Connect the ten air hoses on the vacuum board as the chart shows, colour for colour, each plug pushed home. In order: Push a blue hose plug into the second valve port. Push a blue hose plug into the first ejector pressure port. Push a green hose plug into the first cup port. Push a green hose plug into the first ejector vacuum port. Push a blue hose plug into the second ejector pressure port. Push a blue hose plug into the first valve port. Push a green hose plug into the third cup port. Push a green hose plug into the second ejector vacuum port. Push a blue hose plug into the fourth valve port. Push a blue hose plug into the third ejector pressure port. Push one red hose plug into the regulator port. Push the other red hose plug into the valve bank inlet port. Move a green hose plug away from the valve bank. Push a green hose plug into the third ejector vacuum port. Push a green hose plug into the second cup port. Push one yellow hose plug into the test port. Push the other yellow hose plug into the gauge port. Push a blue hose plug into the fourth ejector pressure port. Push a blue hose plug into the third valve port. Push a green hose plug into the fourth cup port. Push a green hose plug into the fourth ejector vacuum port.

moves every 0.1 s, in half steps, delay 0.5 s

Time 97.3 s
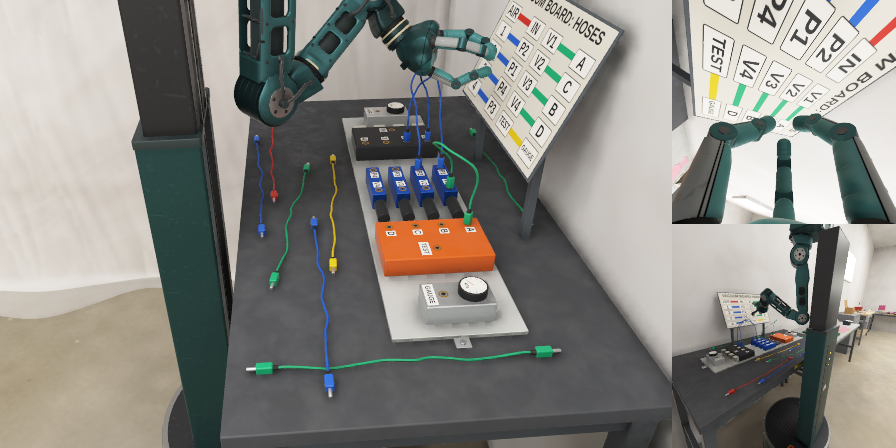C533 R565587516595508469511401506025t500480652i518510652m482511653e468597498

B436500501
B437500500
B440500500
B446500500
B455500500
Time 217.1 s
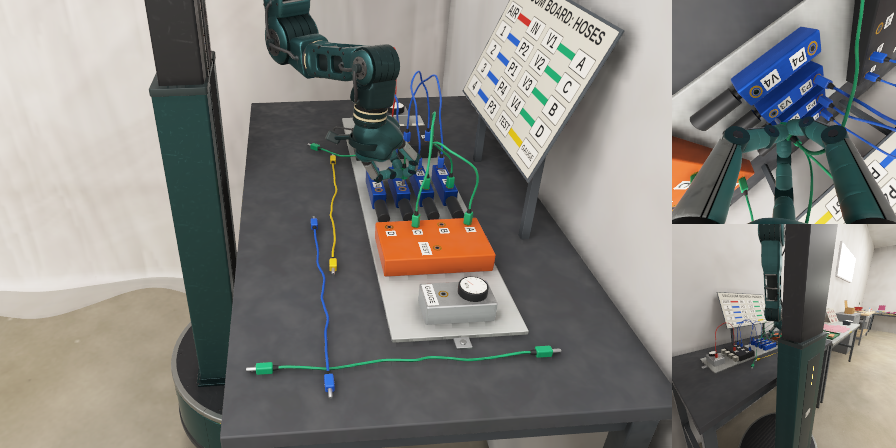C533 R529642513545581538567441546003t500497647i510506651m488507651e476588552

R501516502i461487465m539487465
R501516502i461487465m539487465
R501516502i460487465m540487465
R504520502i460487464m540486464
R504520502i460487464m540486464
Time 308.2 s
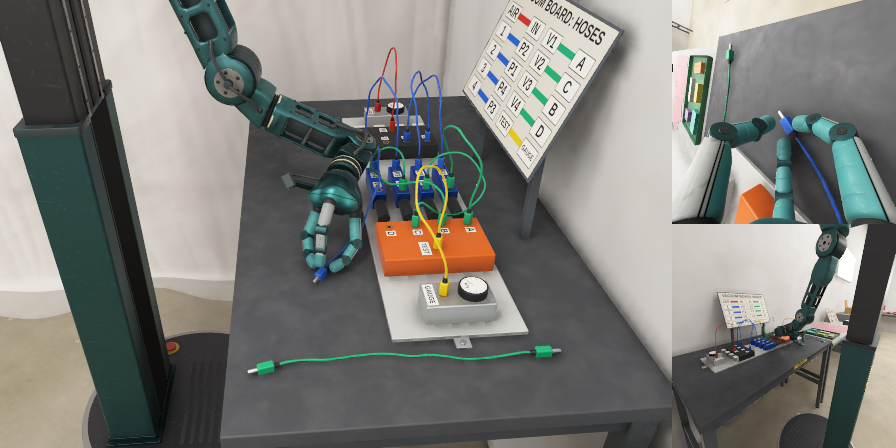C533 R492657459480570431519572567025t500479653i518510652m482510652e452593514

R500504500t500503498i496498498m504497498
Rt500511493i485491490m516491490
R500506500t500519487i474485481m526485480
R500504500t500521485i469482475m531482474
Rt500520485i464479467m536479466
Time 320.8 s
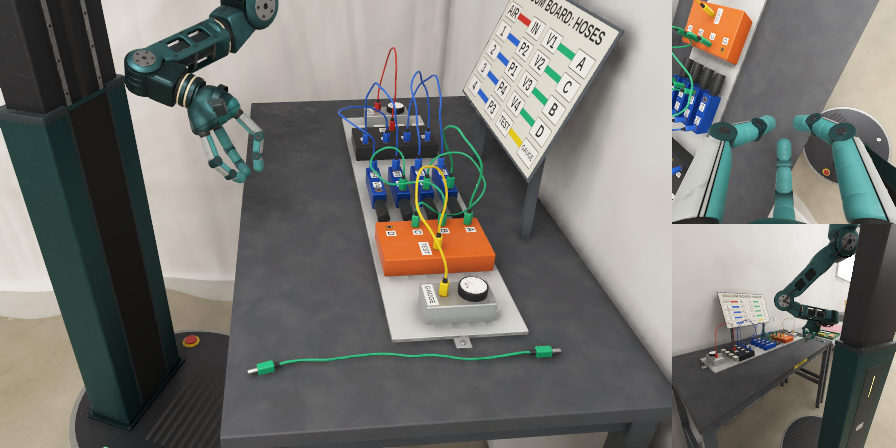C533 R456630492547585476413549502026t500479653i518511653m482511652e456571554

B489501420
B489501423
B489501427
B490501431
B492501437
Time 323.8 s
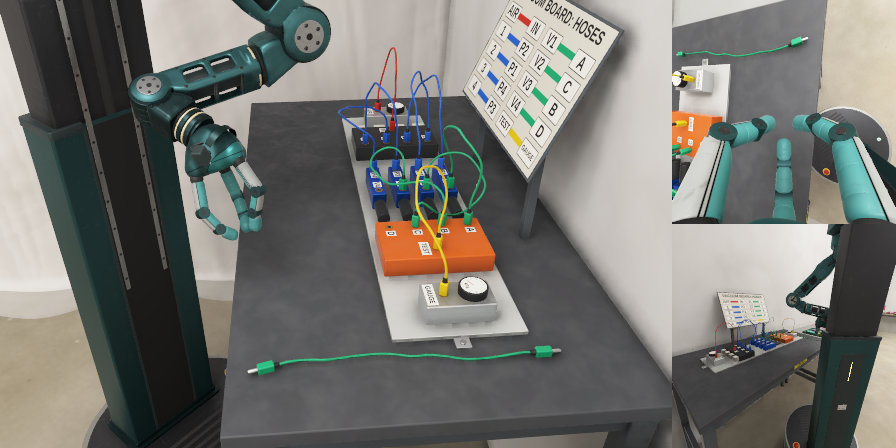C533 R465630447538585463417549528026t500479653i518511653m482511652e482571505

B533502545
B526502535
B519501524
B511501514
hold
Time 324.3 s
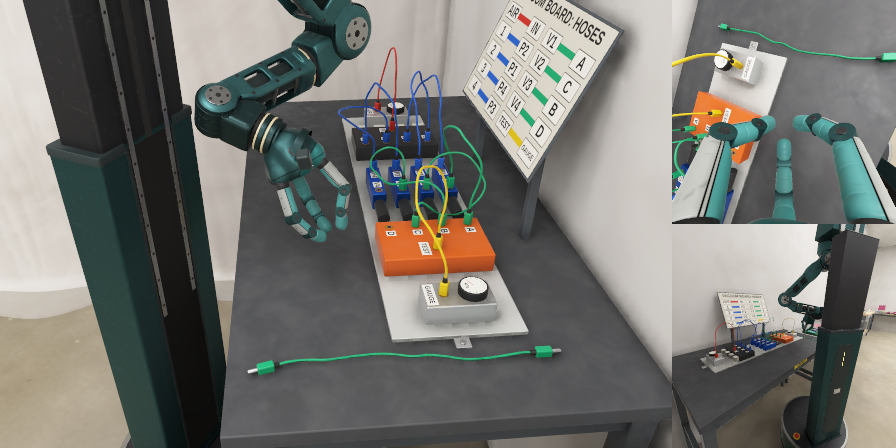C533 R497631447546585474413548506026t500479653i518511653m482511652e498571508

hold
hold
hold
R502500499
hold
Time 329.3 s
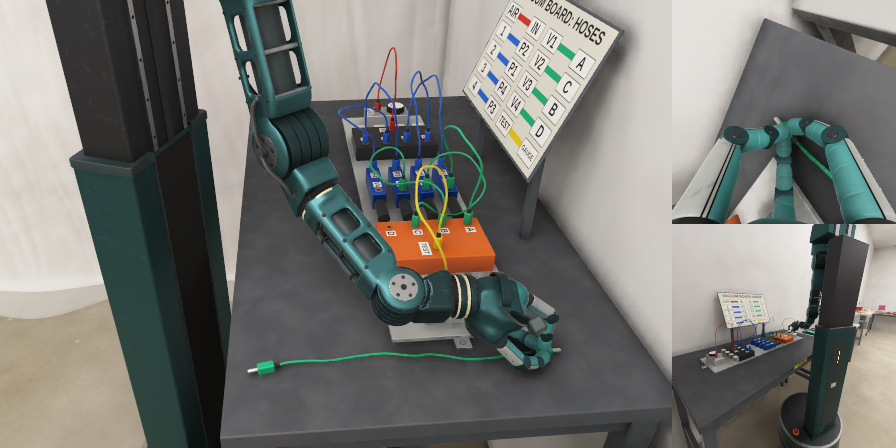C533 R573659410572569506431572494003t500498646i511506652m488507651e482595445

R503468508496492500500i462479463m537480465
R501440506490488499500t500512492i462480463m538480465
R497420502482484502500i462480463m538480465
R486400492472480508500i462480463m538480465
R475388483462478515500t500511493i462480463m538480465
R465382482451478524500i462480463m538481465
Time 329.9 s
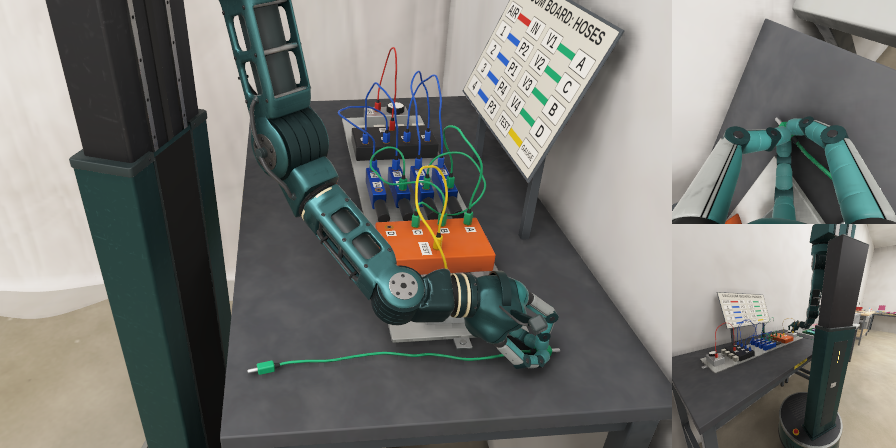C533 R573658410572569507431572493001t500500644i511506652m488507651e481595446

R460380490444482531500t500510493i462481463m538481465
R455380504440488536500t500509494i462481464m538481466
R452386518439496538500i462482464m537482466
R442406527438504544500t500508495i462482465m537482467
R429430530440508547500i462482465m537482467
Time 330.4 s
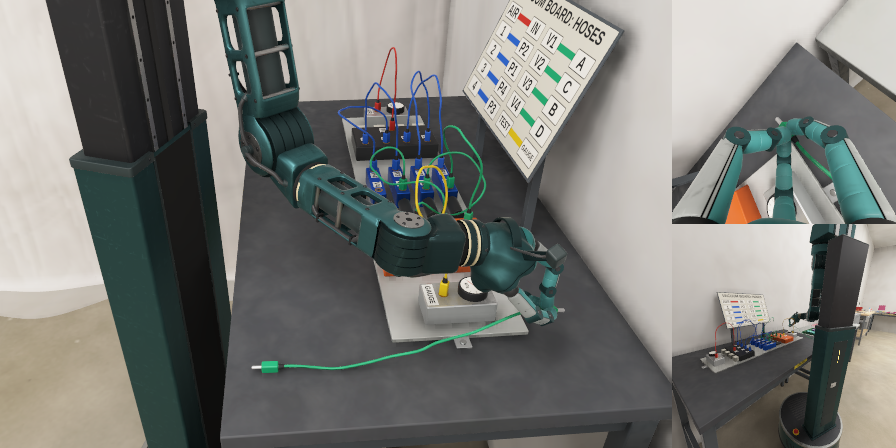C533 R570636409567574502430564468001t500501644i511506652m488507651e476597452

R418460535442510551500i462482465m537483467
R408482541447508555500t500507496i462483465m537483467
R405500560452502556500i462483465m537483467
R407510577459494554500t500506497i462483465m537483467
R414522592468484546500i462483465m537483467
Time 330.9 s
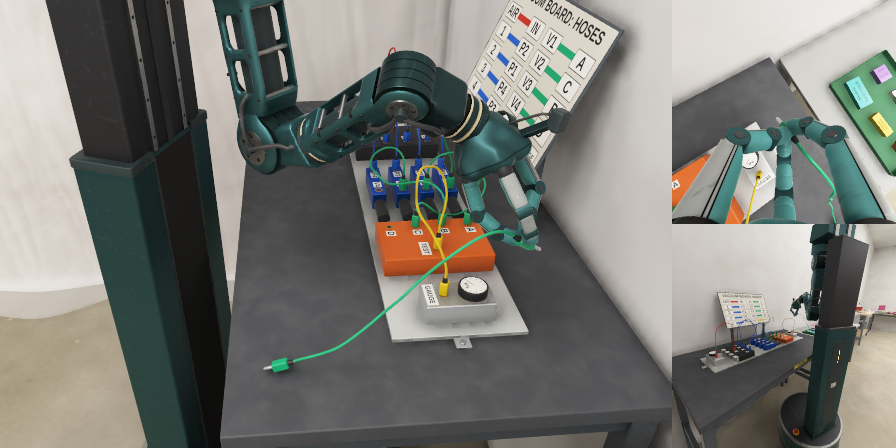C533 R556607410541583463421512440001t500501645i511506652m488507651e475597455

R424530600477472538500t500505497i462483465m537484467
R436542604484458531500t500505498i463484467m537484469
R447554604492444529500t500504498i463484467m536485469
R458566602501436532500i463484466m537484468
R467572598506430536500t500503499i463485468m536485470
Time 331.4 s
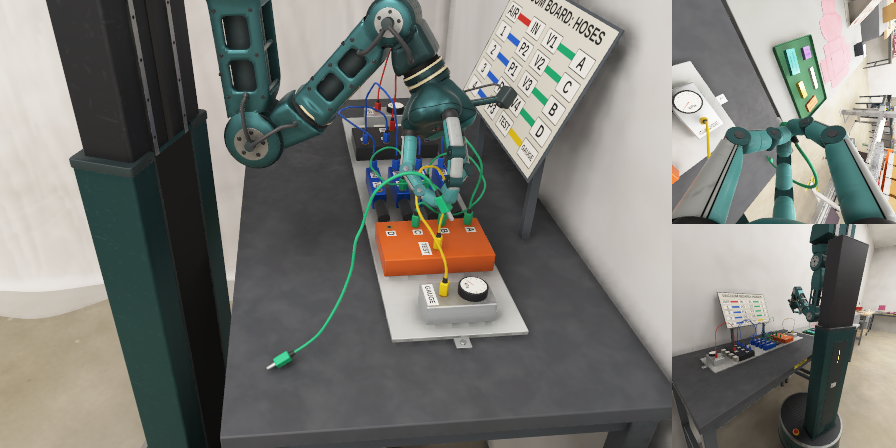C533 R531602422503566425428450452001t500500645i511506652m488507651e467598462

R471574594510428539500i464485468m536486470
R476574590511430540500t500502499i464485468m536486470
R489570585511430540500i464485468m536486470
R506566581512430537500t500501500i464486469m536486471
R526560571511436533500i463485466m537485468
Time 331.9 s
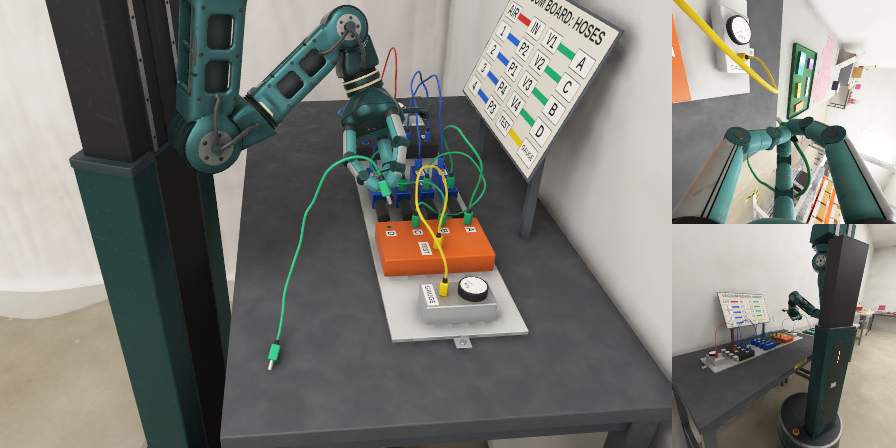C533 R515612449518558421468427439001t500500645i511506652m488507651e450595451

R540552560510444527500t500502500i462484465m538484466
R536540539508460516500i462485466m537485468
R524530520505474508500i463485468m537486469
R513520509502486503500t500501500i463486468m537486469
R506512501i463486468m536486469
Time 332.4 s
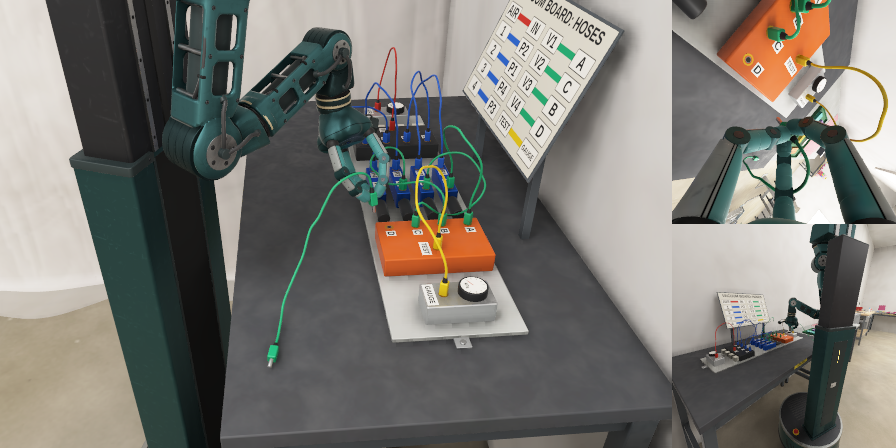C533 R512631471540573445533432435001t500499645i511506652m488507651e451595446

R500508500t500500501i463486468m536486469
Ri463486468m536486469
R500502500i463486467m536486469
Rt500500501i463486468m536486469
Rt500499501i463487468m536487469
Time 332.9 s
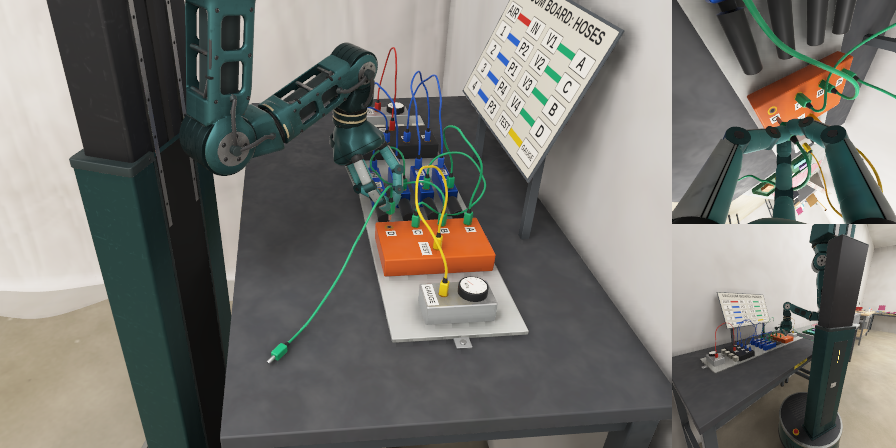C533 R520641481545581462561441447001t500499646i511506652m488507651e455596453

Ri463487468m536487469
R500500500499498498500i464487468m536487470
R498506501497496495500i463487468m536487470
R497512502496496493500i463486467m537486469
R497516499t500501501i462486467m537486468
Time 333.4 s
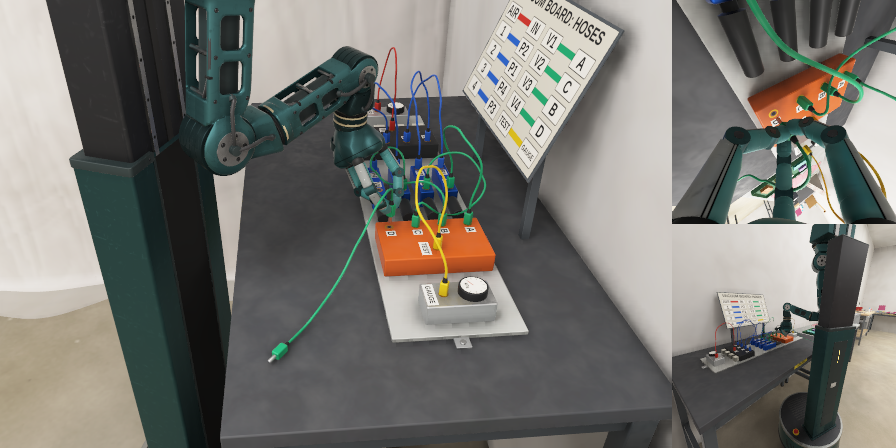C533 R520642481545581463562442447002t500499646i511506652m488507651e455596452

R499516498i462486467m537486468
R500516500t500500501i462486467m537486468
R502516499i463487467m537487469
R502518496t500499501i463487468m537487470
R504520495500500500500t500498501i463487469m536487470
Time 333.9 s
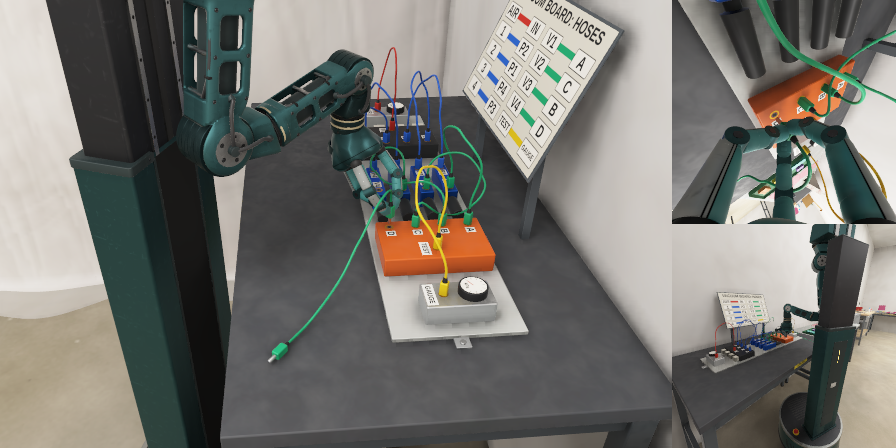C533 R520643481548579462561439450002t500498647i511506651m488507651e454596451

R504520495i463487469m536488470
R502522496t500500501i463487468m537487469
R502524496t500516488i468481472m532481474
R502520496t500518486i466480469m534480471
Rt500518486i466480469
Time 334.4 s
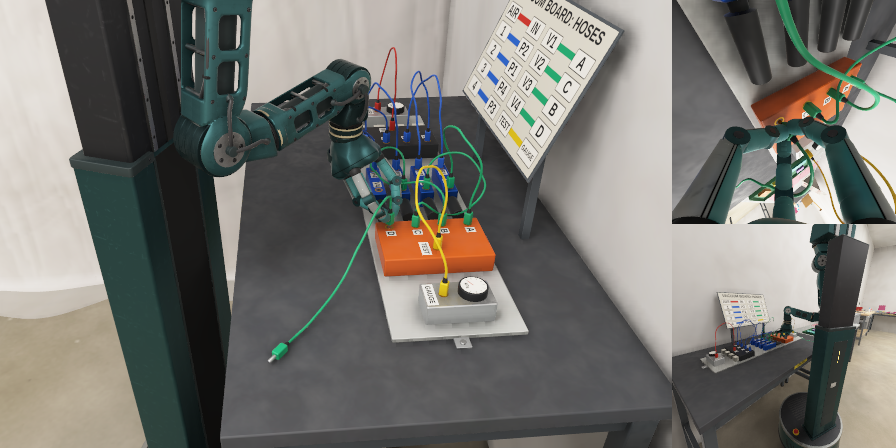C533 R520647481549579462560438450002t500498647i511506651m488507651e453596451

Rt500517487i465480467m536480469
hold
Ri464479467
R504512495t500512491i471483477m529483478
R502506496t500504497i489494494m511494494
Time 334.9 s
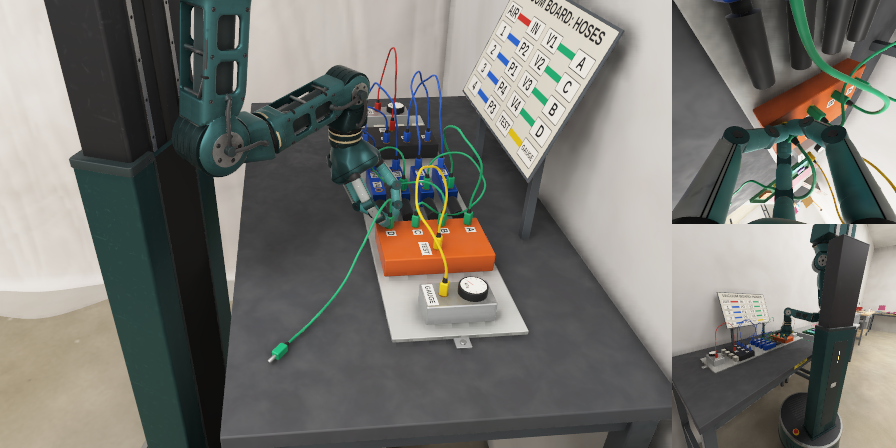C533 R520649481550578462560437450002t500498646i510506651m488507650e453596450

R499498498498500501500t500499500i500500501m500500501
R499496498t500498500i501500500m499500500
R501496497499500498500t500499500i499499499m501500499
R499492498t500499501i499500499m501500499
R498488501500500500500t500496501i502501499m498501499
R497482502t500495501i502501499m497502500
R493474507t500497500
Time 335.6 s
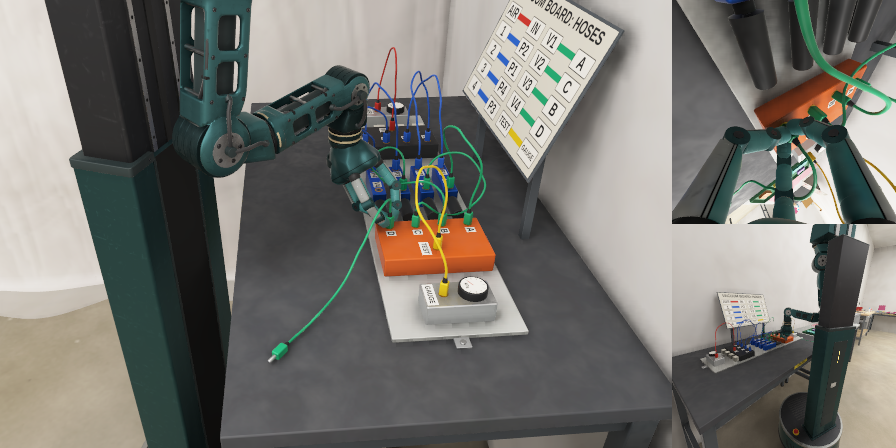C533 R520649481549578462560437450003t500500644i511507652m487508651e453596450

R484464512500498500500t500497501i502501500m499501500
R476454515498494497500t500492504i502501501m500500501
R473442498490476492500t500489505i503501501m500500501
R475436475483456487500t500489505
R488438458475442483500t500493503m499500501
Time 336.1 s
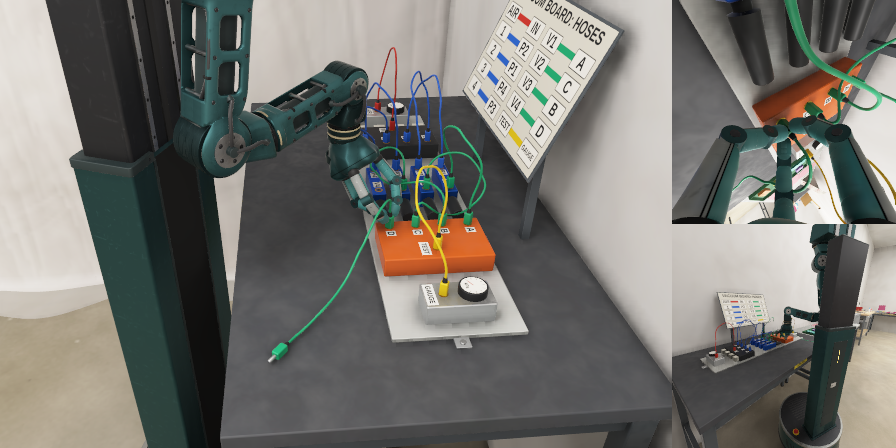C533 R519646481550578461560437450009t500495646i514508651m485509651e453596450

R504442450468438480500t500496502
R526446451460442478500t500498501
R545448455451448479500
R559450463442456480500t500499500
R568450465437464483500
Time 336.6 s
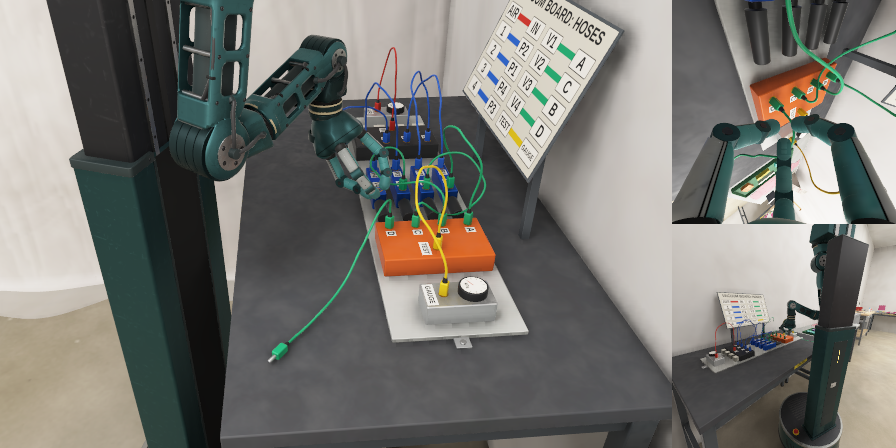C533 R514633482560573466564431466020t500484650i517510652m483510652e452594443

R572446464431470489500
R569442459430474497500
R559440447429482511500
R545442432431490522500
R523456412438500537500
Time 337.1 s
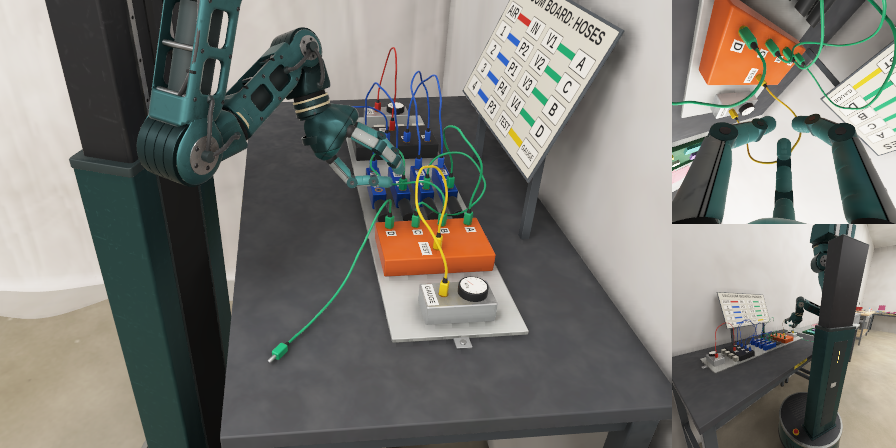C533 R522617470585549481553419527024t500480652i517510652m482510653e446590433

R501478396447512547500
R481508391462520552500
R467532395475526551500
R457550404486528549500
R448564414492530548500
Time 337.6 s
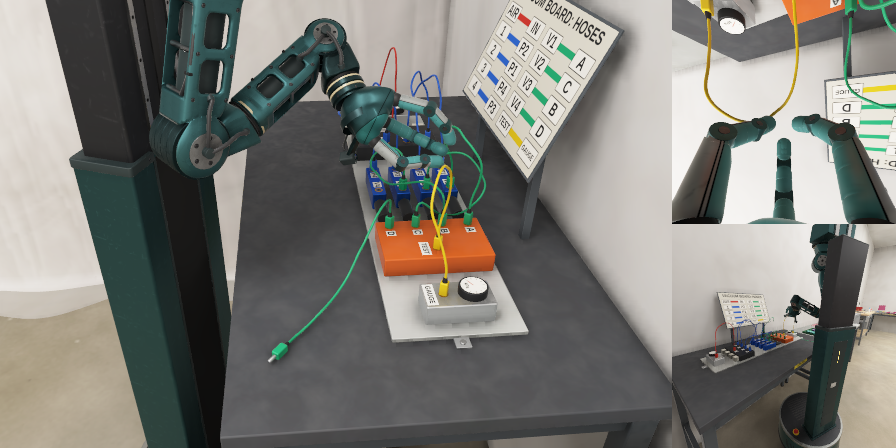C533 R538602457588539474543455578024t500480652i517510652m482510653e447594446

R443572425496530543500
R441574433497530540500
R443572444496528535500
R449562456498524530500
R459550469498518523500
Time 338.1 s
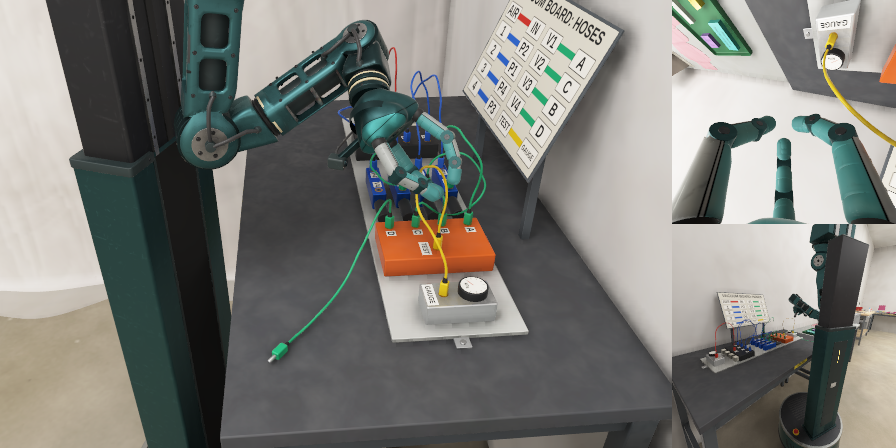C533 R532606429559562448563505577024t500480652i517510652m482510653e450596458

R470536479498514515500
R484518489498508508500
hold
hold
R500500500
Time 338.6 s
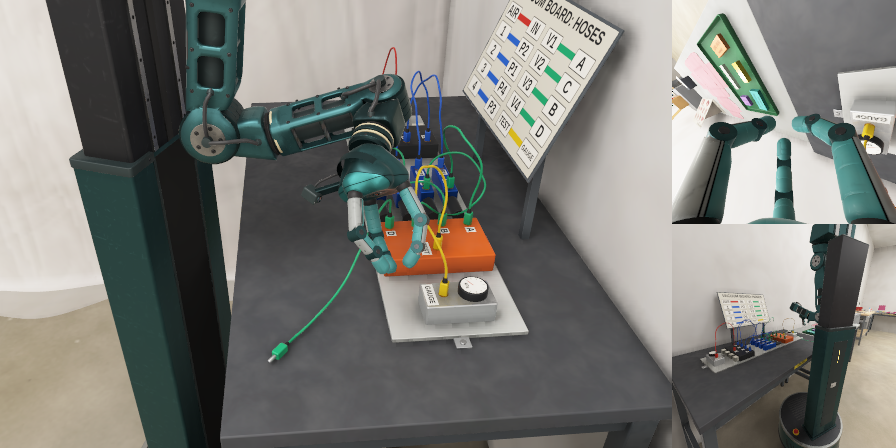C533 R516624412520574436574531560024t500480652i517510652m482510653e452596463

B499500500
B491500500
B476500500
B460500501
B450500501
B448500501
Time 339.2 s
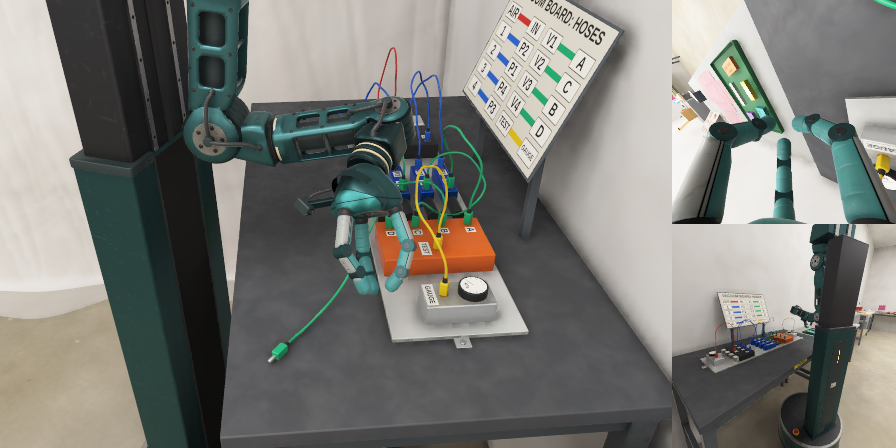C533 R511629409511575434575537554024t500480652i517510652m482510653e453597464

B454500501
B467500501
B484500500
hold
hold
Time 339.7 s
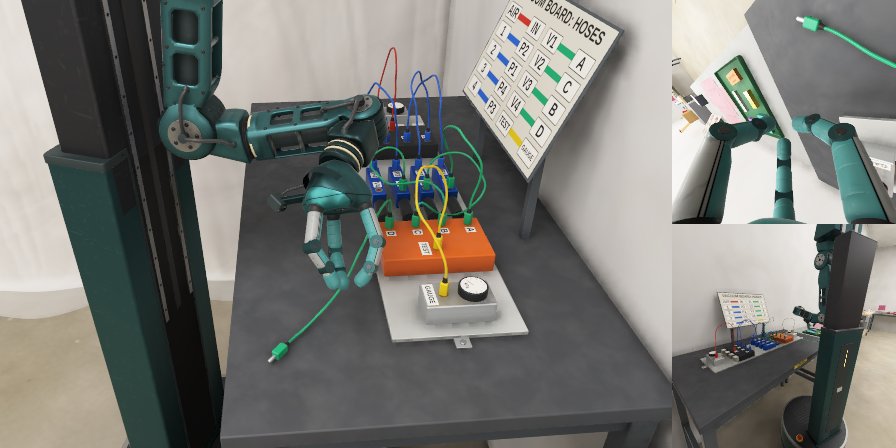C533 R498629414510575434575537554024t500480652i517510652m482510653e439597468

hold
hold
hold
hold
hold
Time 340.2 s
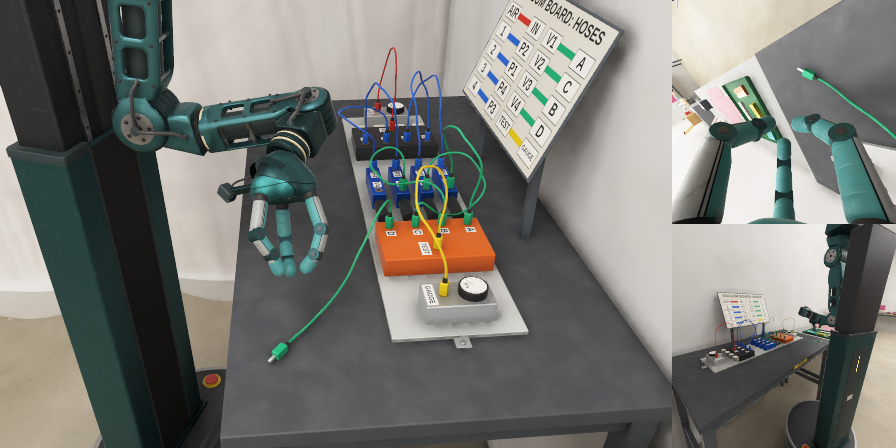C533 R483629419511574434575537555024t500480652i517510652m482510653e425597473

hold
R502498499
R498484501e500486500
R498468501e500468500
R500460500e500456500
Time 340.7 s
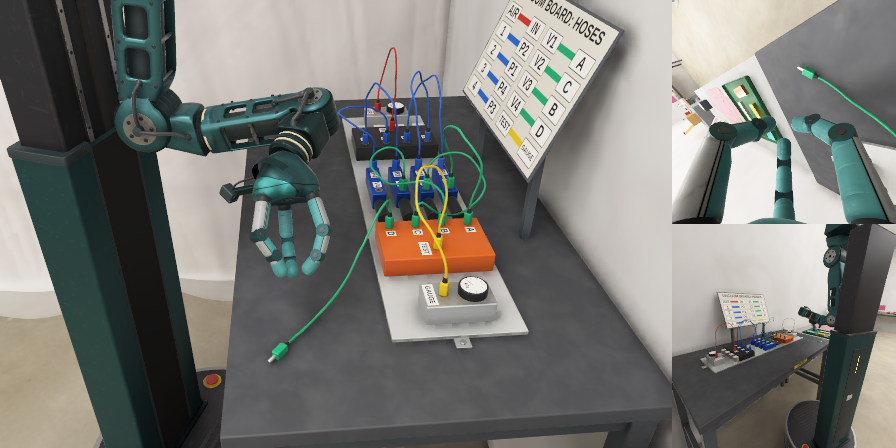C533 R483629419511575434575537555024t500480652i517510652m482510653e425597472

R500464500e500460500
R500476500e500474500
R500492500
hold
hold
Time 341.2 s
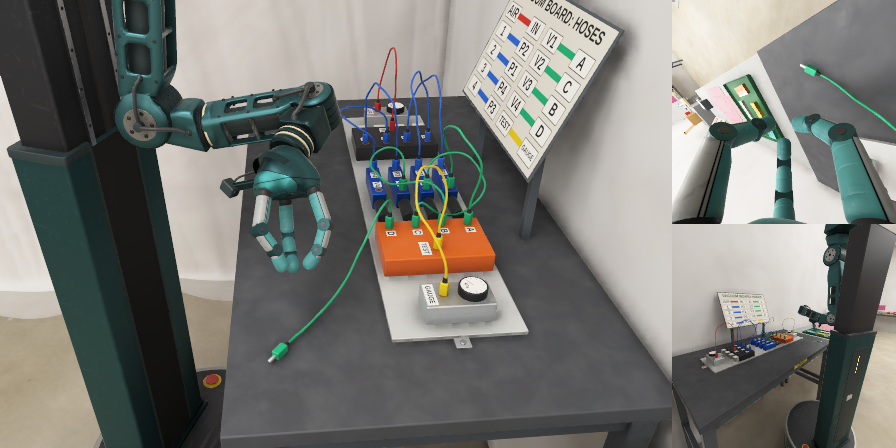C533 R483626418511575434575537555024t500480652i517510652m482510653e425594472

hold
hold
R502514496500500512500
R504534495500498523500
R506558494503496536500
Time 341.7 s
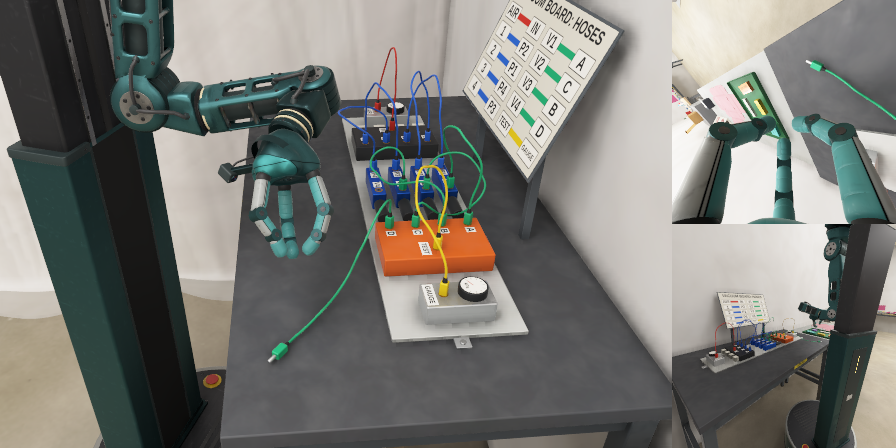C533 R484621418511575434575537555024t500480652i517510652m482510653e425588473

R505576492506496543500
R503590486509490551500
R503594486512486554500
R502580499509496549500
R500554514503508538500
R499530517499512524500
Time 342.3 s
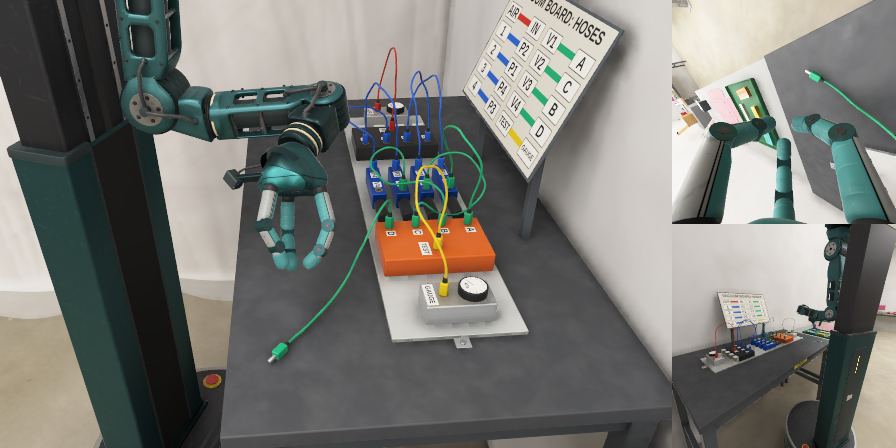C533 R484627418500576435568548556024t500480652i517510652m482510653e430589472

R497516514497510514500
R494510506498506508500
R496508500
hold
R500502500500500500500
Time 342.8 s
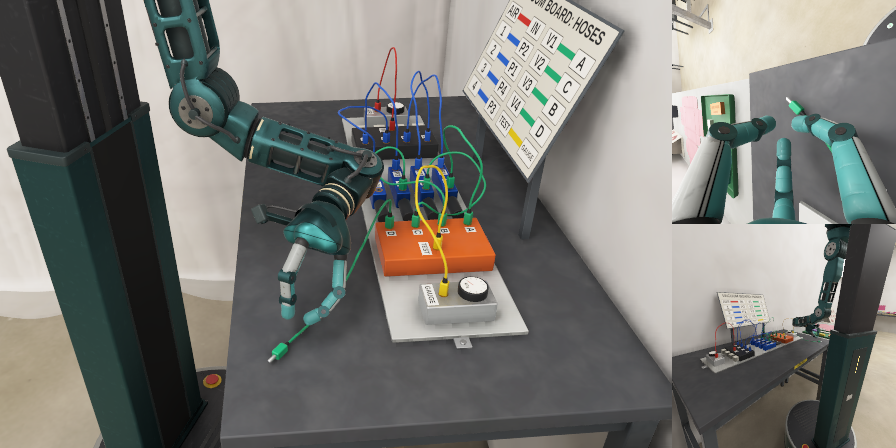C533 R483648417469573439540568561024t500480652i517510652m482510653e450588470

hold
hold
hold
hold
R492510491
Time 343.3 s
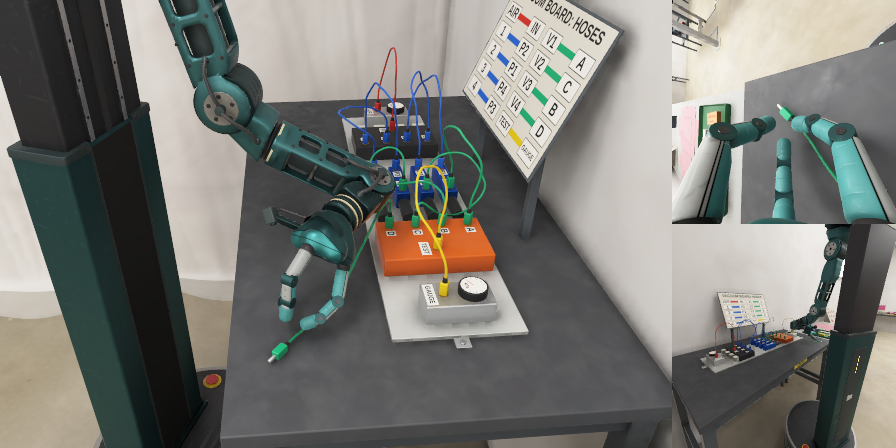C533 R482651418461570440538572558024t500480652i517510652m482510653e457587469

R487518482
R483524477
R485526476
R486522478
R490516485t500502500i499499500m503499500
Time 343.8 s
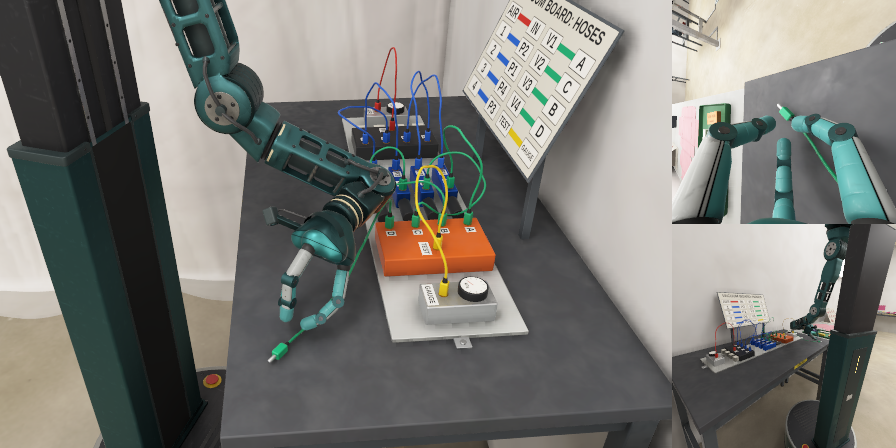C533 R482651418461569440538572558024t500480652i517510652m482510653e457587469

R495510492t500504500i497498500m504497500
R498506497t500504500
R500506500t500504501i497498501m505497500
R500506500t500504500i497498500m505497500
R500506500t500505500i496498500m501500500
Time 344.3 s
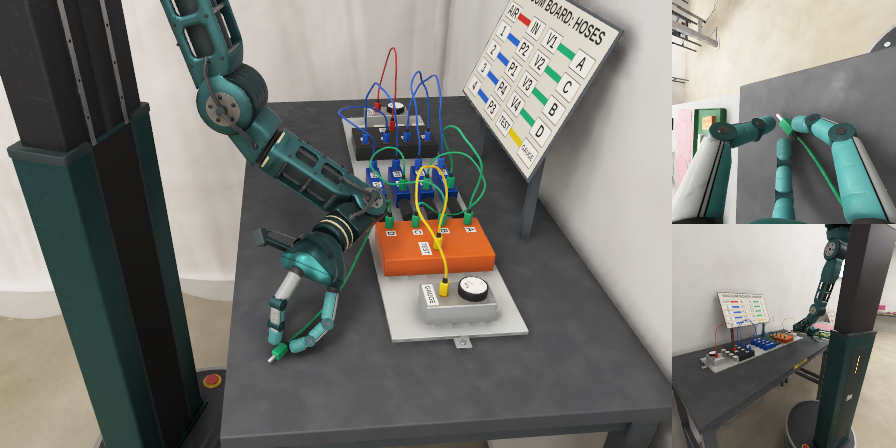C533 R478657412460569440538572558024t500480652i517510652m482510653e459587467

Rt500503498i496498498m505497497
R500506500t500511494i484491491m516491490
Rt500519488i474485481m528484480
R500504500t500524483i466480470m535480469
Ri464479468m537479466
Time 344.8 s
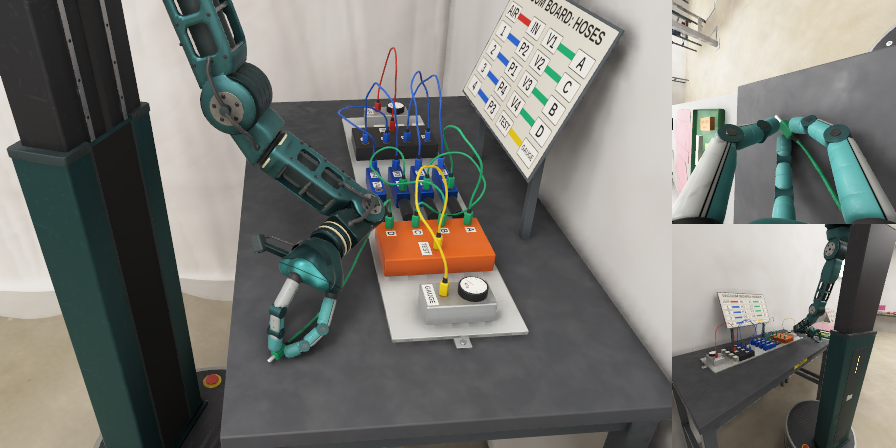C533 R478659412460569440538572558013t500486653i514508653m487507653e461586467

Rt500516489
Ri464479466m537479465
R501502502i463479464m538479463
R505490504501500494500
R513476509501500490500
R518466524502500477500t500512492i463480465m538479464
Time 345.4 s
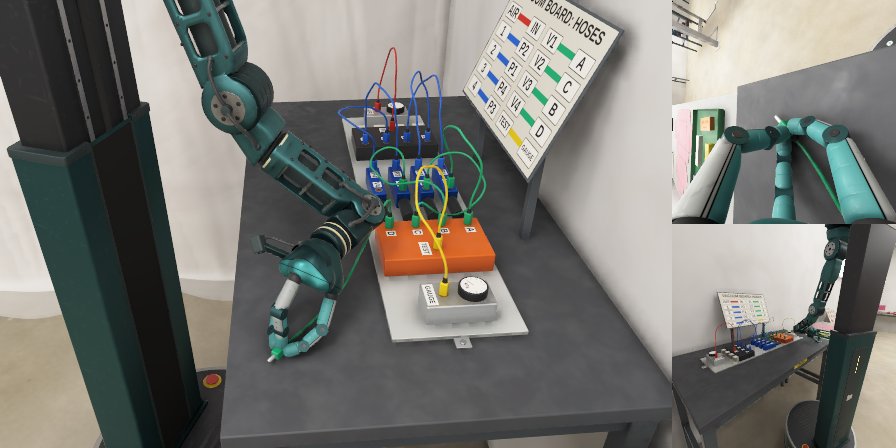C533 R478659412460569439538572558002t500499645i512507651m489506652e461586466

R523462544508500464500t500511492i463480466m538480465
R529464569515498448500t500510493i463480466m537480465
R535468586520498438500i463481467m537481466
R537474600527500434500t500510494i464481467m537481466
R537480607534502434500t500509494i464481467m537481466
R534486611538508436500i464482467m537481466
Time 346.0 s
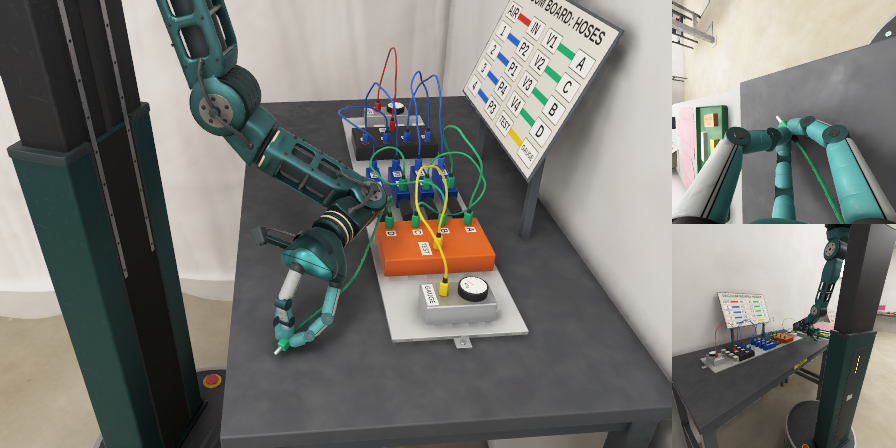C533 R481655414467573440544568559001t500501645i512507651m489506652e454588469

R534492614542516438500t500508494i464482468m537482467
R528498617541524446500t500508495i464482468m537482467
R525500619540530454500i464483468m537482467
R519500620538532462500i464483468m537482467
R511498623536534470500i463483468m537483467
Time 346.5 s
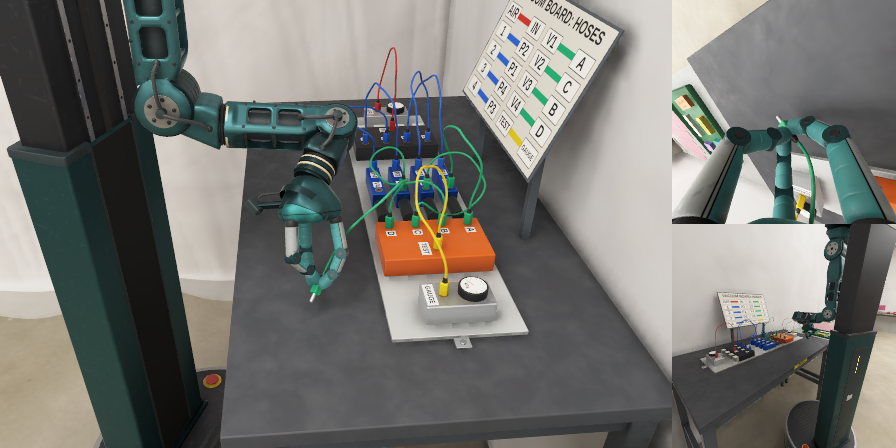C533 R491648438512590457569523568001t500501645i512507651m489506652e431589471

R503494625534536476500t500507496i463483468m537483467
R501490625532538480500i463483468m537483467
R498488624534538483500i463483468m537483467
R498488621534538486500t500506496i463483468m537483467
R512494613534536490500t500506497i464484469m537483467
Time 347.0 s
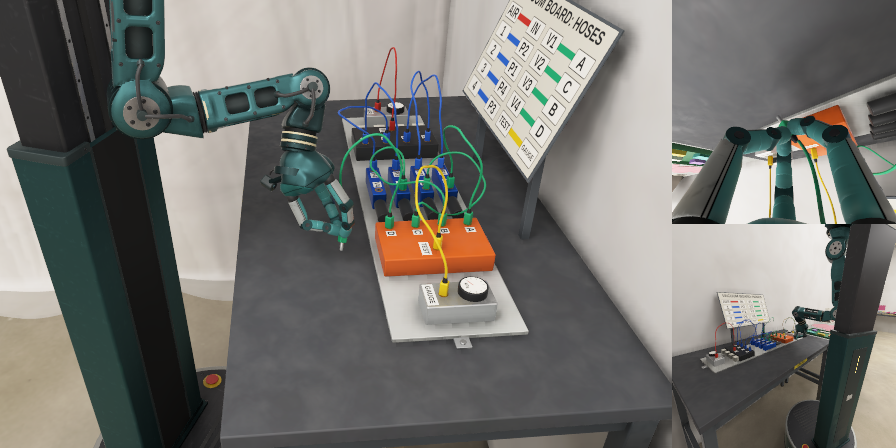C533 R499646470548586480580467549001t500500645i512507651m489506652e424588465

R532502596533532496500i464484469m537484467
R557502554522520498500i463484468m538484467
R576496511t500505497i463484468m537484467
R566494492503502501500t500504498i464485470m536485469
R544494491i465485470m536485469
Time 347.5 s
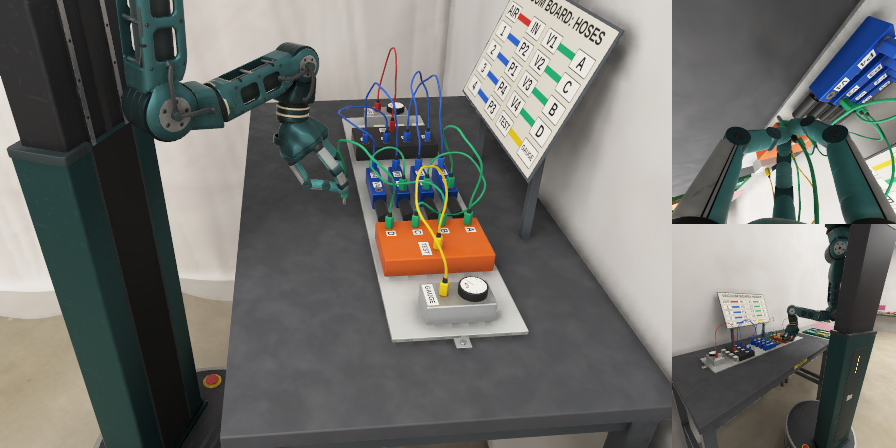C533 R499643502558580486582443508001t500500645i512507651m489506652e433589465

R525496494t500512492i468481473m533481472
R512498497
R506498499i468481474
R504500500
Rt500511492m532481473
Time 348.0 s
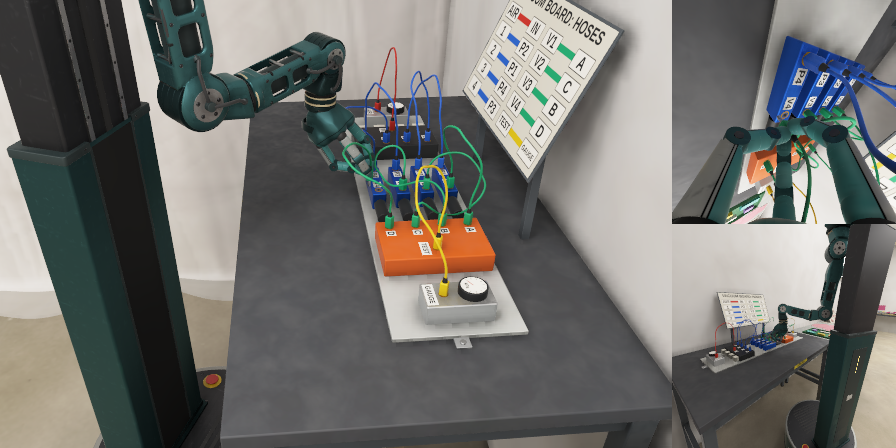C533 R512642514558581489580441486001t500500645i512507651m489506652e443589475

Ri469482475m532481474
hold
hold
R498504501501500497500t500510493m532482474
R497508502499500494500
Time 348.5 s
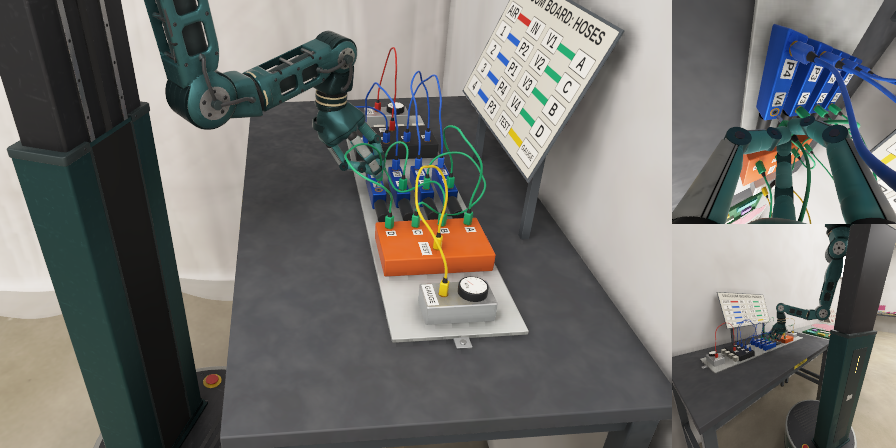C533 R516642513558581489580441486002t500501645i512507652m489506652e445589476

R497512499
R499514498i470482476m531482475
R500516500
R503516501
R504518500t500509494
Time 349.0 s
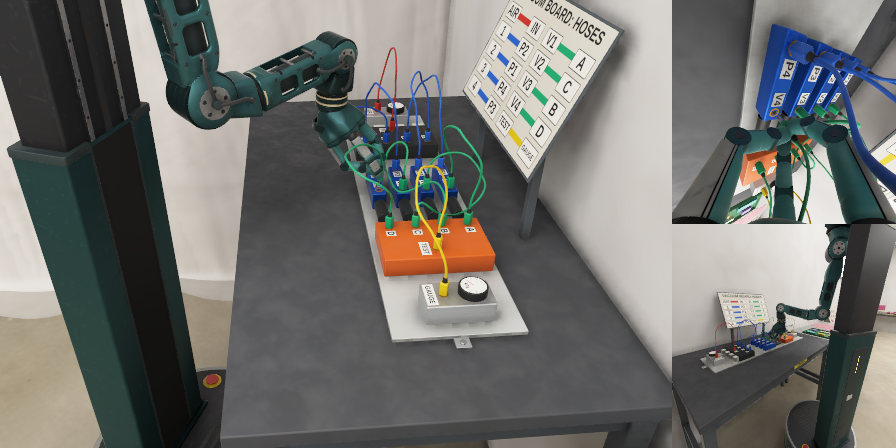C533 R516642514558581490579441486002t500500645i512507652m489506652e445589476

R504520500
R504520500
R506524499t500510494i469482475m532481474
R507524500
R507524500t500510493i468481474m533481472
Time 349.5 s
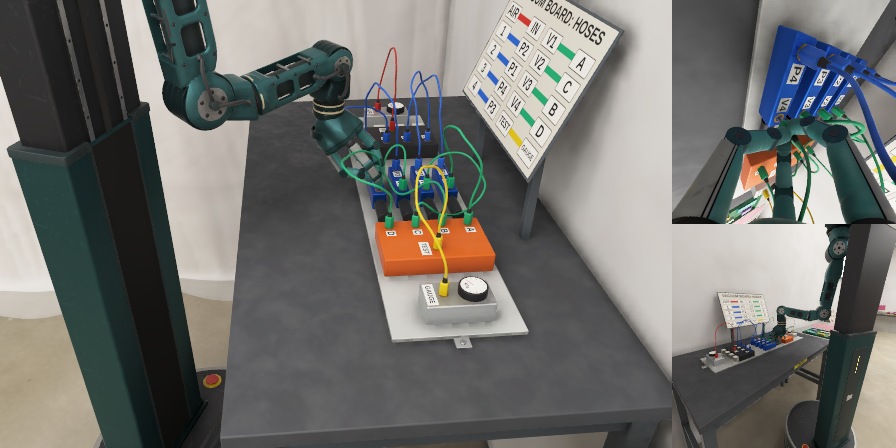C533 R516645513560579489578439486002t500501645i512507652m489506652e444589476

R509518499
Rt500509494i468482475m532481473
hold
Rt500510494i467481473m533481472
R507516500
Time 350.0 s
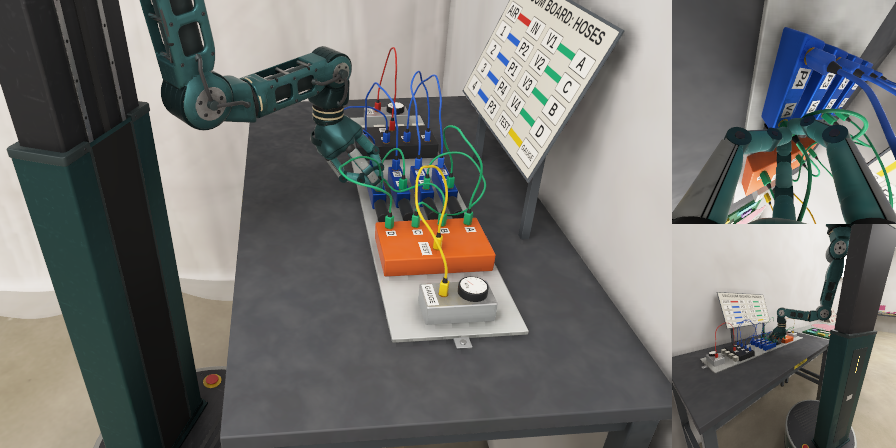C533 R516648514560579489578439486002t500502644i512507652m489506652e444589476

R504506500t500503498i475485482m526485481
R500498500500500500500t500491505i489494494m510494494
R500496500t500480508i503502500m496502500
R500496500t500482508i502501500m497502500
R497490499t500484505i506503501m493504500
R497486499i506503501m494504500
R496484500m496502500
